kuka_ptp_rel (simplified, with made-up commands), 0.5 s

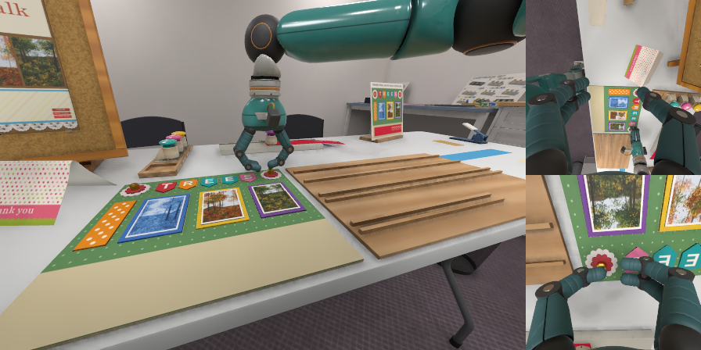R joints 99 51 -69 93 84 -88 -27, 537 -115 782, -1 1 -100, 0 100 1, 17, tips 0 -18 129, 12 16 131, -12 16 130. L joints 154 97 -99 118 -60 100 52, 399 295 1045, 1 0 -100, 100 0 1, 67, tips 0 43 146, 12 -41 146, -12 -41 146. Torso joints 374. Base. Head -14 24. Camera 183 -23 930, 89 -23 -41, -25 -97 0

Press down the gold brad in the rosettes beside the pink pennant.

R: PTP_REL {A1 -1.08, A2 -0.48, A3 -0.41, A4 -0.68, A5 -1.01, A6 1.00, A7 -0.43}
L: PTP_REL {A1 -0.08, A2 -0.10, A3 -0.04, A4 -0.19, A5 -0.04, A6 -0.03, A7 -0.12}
L: GRIP(67.5)
